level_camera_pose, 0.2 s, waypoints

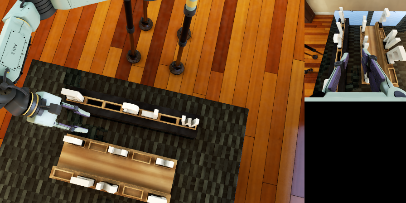R -209 825 138, 66 73 -15, -22 0 -97, 36. Base. Camera 1745, 1 97 24, 100 -1 0
R448706284566573485478500403036 B500500500

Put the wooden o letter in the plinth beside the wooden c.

R439711276566574484477500403036
